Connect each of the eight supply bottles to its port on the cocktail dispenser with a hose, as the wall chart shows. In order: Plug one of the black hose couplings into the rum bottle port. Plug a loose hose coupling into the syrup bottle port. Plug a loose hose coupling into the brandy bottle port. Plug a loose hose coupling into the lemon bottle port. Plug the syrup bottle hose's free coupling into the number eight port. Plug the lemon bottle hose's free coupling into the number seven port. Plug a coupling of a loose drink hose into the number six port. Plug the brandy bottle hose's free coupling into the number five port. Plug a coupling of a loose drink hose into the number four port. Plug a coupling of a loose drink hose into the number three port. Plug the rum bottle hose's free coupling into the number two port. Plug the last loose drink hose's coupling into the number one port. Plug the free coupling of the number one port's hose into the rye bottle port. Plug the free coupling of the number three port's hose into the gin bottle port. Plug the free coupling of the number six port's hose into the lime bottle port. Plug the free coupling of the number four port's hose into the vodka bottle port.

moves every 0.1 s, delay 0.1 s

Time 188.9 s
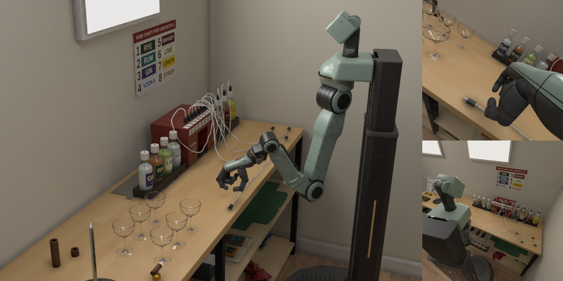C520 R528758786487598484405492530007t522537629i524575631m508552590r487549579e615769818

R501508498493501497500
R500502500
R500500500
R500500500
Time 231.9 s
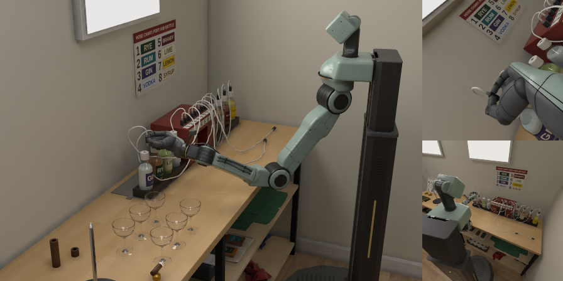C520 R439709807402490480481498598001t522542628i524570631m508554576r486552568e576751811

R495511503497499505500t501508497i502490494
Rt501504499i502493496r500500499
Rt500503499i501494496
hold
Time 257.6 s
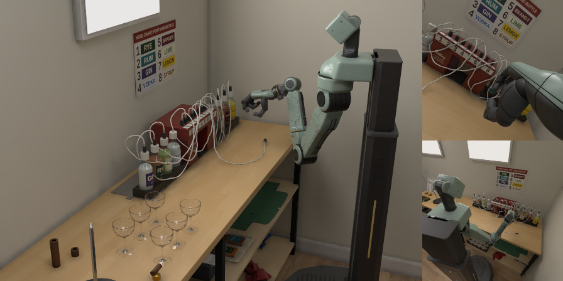C520 R560727940468594511412466534012t523534629i524578630m508552589r487548580e620755882

R526532529510496487500
R525534529510496487500
R523535529511496487500
R520536528511496487500
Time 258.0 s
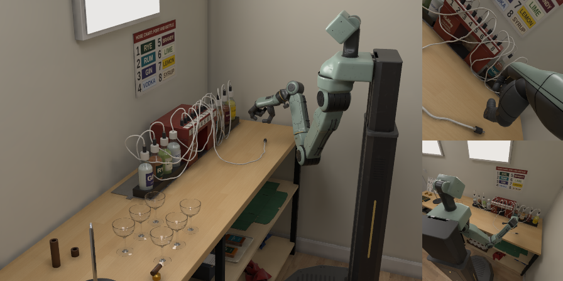C520 R571740951483596522406478525012t523534629i524578630m508552589r487548580e623756882

R517537526512496487500
R514538522512496486500
R509534515510496487500
R504526507508497490500
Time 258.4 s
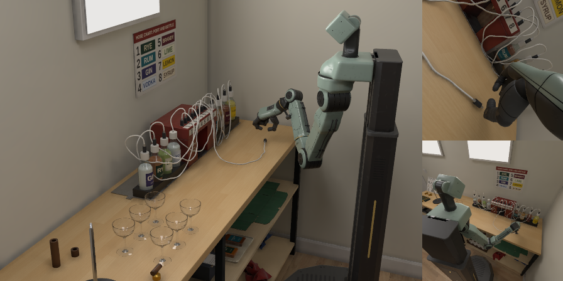C520 R579756963500593537401494516012t523534629i524578630m508552589r487548580e624758878

R501515502506498494500
hold
hold
R500500500
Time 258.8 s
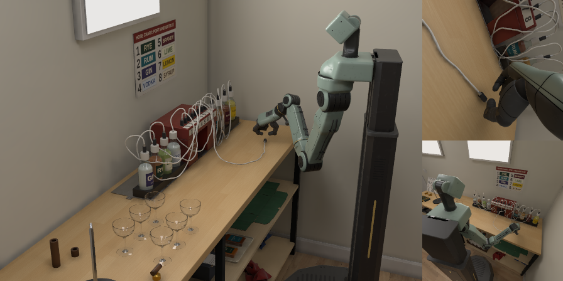C520 R580762964506590543401500513012t523534629i524578630m508552589r487548580e624760874

R500501500
R499508500
R498517500
R499520501
R500518501500501501500
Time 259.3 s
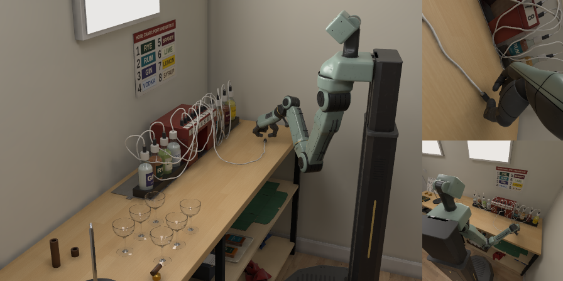C520 R579767964506590543401500513012t523534629i524578630m508552589r487548580e624762871

R500514501
R500510500
R500505500
R500503499
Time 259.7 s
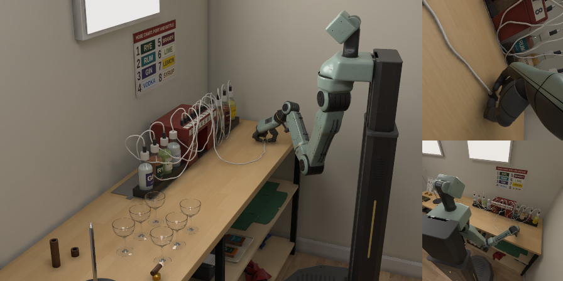C520 R579772965505590543401499514012t523534629i524578630m508552589r487548580e625763869

hold
Rt500503500i500498501
Rt500505500i500496501
hold
Ri501495500
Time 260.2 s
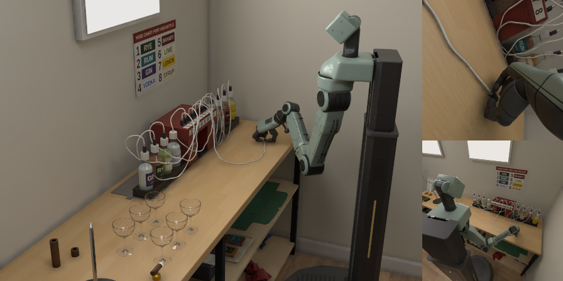C520 R579772965505590543401499514009t522537629i523577630m508552589r487548580e625763869

R501503500i501495500
Rt500501500i501495500
Rt500501500i500499501
Rt500500499i500498500r500500499
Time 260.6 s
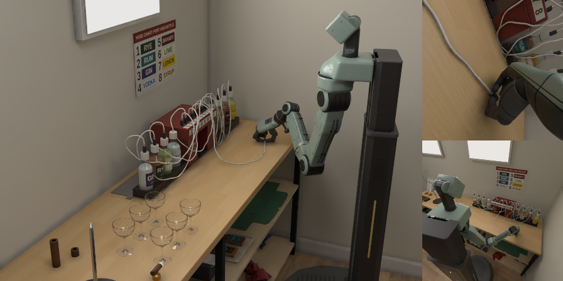C520 R579772965505590543401499514004t522539629i524573630m508552589r487548580e625763869

Rt501505497i501494497m500500497r500500497
Rt501509495i502490495m500500496r500500496
hold
Rt501510496i501490496m500500496r500500496
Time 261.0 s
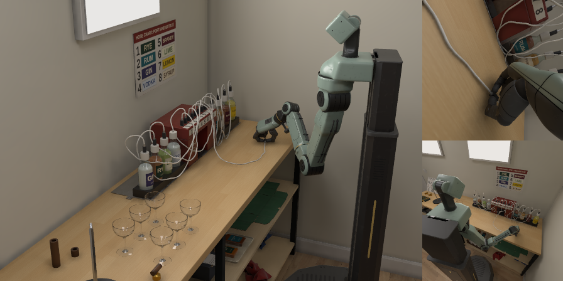C520 R579772965505590543401499514002t522540627i524571629m508552587r487548577e625763869

Rm500500496
Rm500500496r500500497
Ri502490496m500500496r500501497
R500498500499501501500
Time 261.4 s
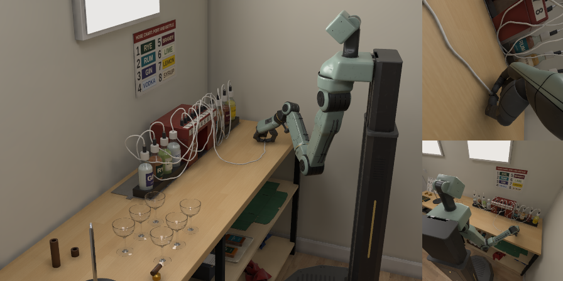C520 R579772965505590543401499514002t522541627i524571629m508552582r487548573e625763869

R499486499497503505500m500500496r500501497
R497472496495505509500t501509496i501491496r500501497
R493462492493506512500t501506498i501495497m500501497r500501497
R489458488491506513500t501504499i501496498r500501498
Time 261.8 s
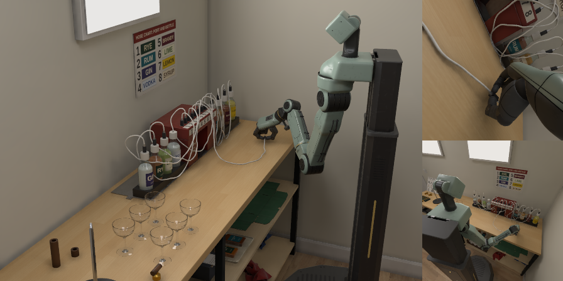C520 R578764963499593538402491520002t522540628i524570630m508553577r487550569e625761873

R485458484491507514500t501505498i501495497m500501499r500502499
R482458481491507514500t501506497i501494497
R480459478491506514500t501507497i501493496
R479459478491506514500t501508496i501492495
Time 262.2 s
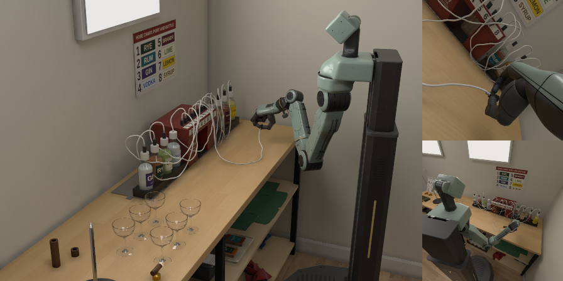C520 R571748956484595528408476530002t523541628i524570630m508554576r487552567e624759876

R478461478491506514500t501509496i502490495
R477462477491506514500
R477463477491507514500t501511496i502489495
R476464477491507514500
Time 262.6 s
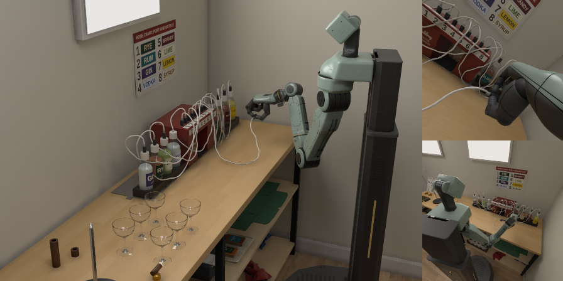C520 R561730946467593518418462543002t523541628i525570630m508554576r487552568e621758879

R474465477491506514500
R472467477491506515500
R471469477491507515500
R470471477491507514500
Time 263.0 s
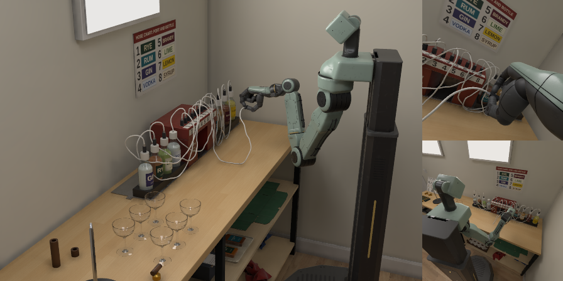C520 R549714936449585510432453557001t522541628i524570631m508554576r487552568e616756879

R469473477492507514500
R467475476492507514500
R466478475492508514500
R465480475492508515500
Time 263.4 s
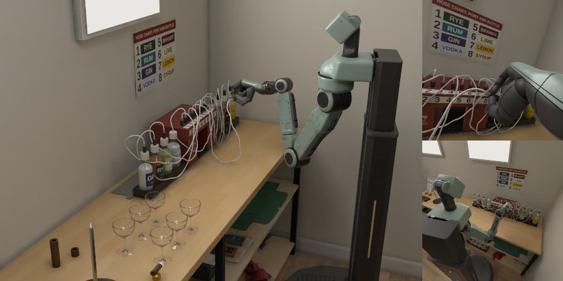C520 R534702925433574506450449570001t522541628i524570631m508554576r487552568e607756876

R463483474492508515500
R462486473492508514500
R461490472492508514500
R461493471492508514500
